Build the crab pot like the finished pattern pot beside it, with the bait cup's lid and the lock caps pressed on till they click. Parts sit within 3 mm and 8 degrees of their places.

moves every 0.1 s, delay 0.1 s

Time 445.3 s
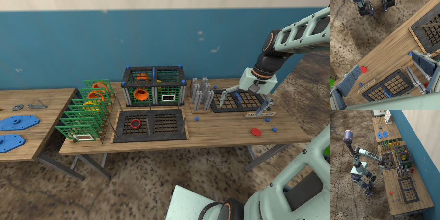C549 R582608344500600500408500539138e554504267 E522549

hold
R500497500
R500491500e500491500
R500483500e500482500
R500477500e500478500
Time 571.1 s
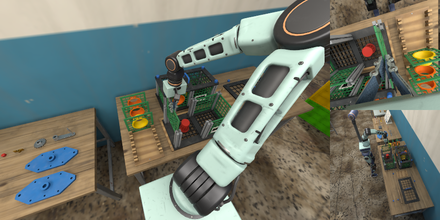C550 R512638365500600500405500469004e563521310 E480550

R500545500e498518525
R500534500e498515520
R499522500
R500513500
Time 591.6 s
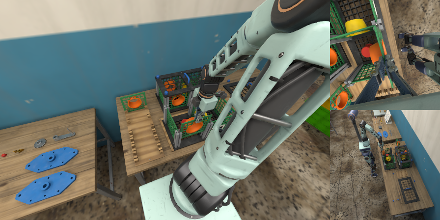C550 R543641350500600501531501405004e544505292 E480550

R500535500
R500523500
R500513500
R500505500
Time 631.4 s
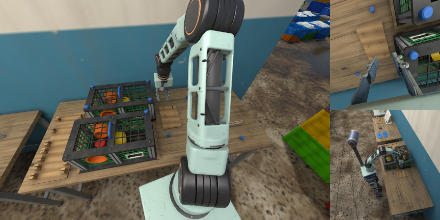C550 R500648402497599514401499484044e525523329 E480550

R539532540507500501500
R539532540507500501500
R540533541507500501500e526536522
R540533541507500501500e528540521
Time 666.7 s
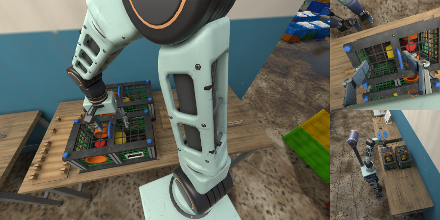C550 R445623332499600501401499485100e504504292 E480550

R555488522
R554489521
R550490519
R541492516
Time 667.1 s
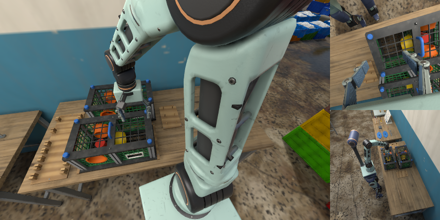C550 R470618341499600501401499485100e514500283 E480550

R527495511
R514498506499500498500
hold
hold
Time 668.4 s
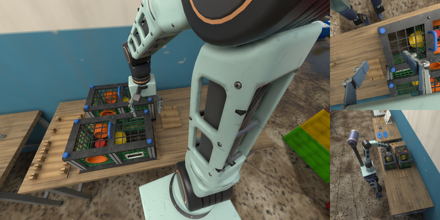C550 R480616345500600500401500485100e516500281 E480550

done
